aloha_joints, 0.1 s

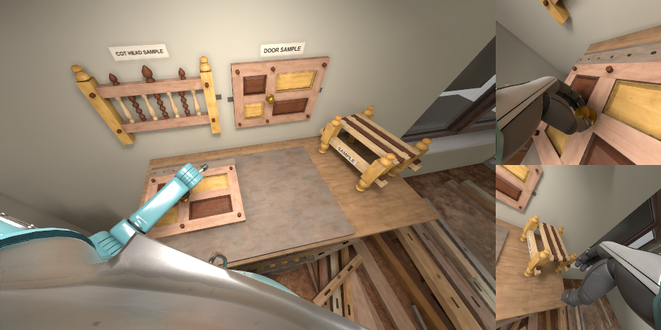R joints 120 87 -113 117 61 -56 45, 470 -426 416, 21 -2 -98, 97 -10 21, 58, tips 15 11 125, 21 84 126, 5 84 126. L joints 1 27 -12 101 -10 -103 102, 339 409 74, 0 -1 -100, 3 -100 1, 25, tips 16 -27 125, 24 -67 125, 7 -67 125. Torso joints 510. Base. Head 19 50. Camera 93 25 703, 61 21 -77, 33 -95 0
[0.016, 0.464, -0.217, 1.755, -0.172, -1.801, 1.779, 0.26, 0.016, -0.027, 0.125, 0.024, -0.067, 0.125, 0.007, -0.067, 0.125, 2.093, 1.512, -1.971, 2.041, 1.073, -0.978, 0.787, 0.61, 0.015, 0.011, 0.125, 0.021, 0.084, 0.126, 0.005, 0.084, 0.126, 0.510, 0.000, 0.000, 0.000, 0.333, 0.874]

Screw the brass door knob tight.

[-0.105, 0.610, -0.257, 1.871, -0.098, -1.571, 1.608, 0.09, 0.016, -0.038, 0.122, 0.023, -0.063, 0.124, 0.007, -0.063, 0.124, 2.094, 1.513, -1.970, 2.044, 1.072, -0.981, 0.788, 0.61, 0.016, 0.011, 0.125, 0.021, 0.084, 0.126, 0.005, 0.084, 0.126, 0.510, 0.000, 0.000, 0.000, 0.332, 0.874]
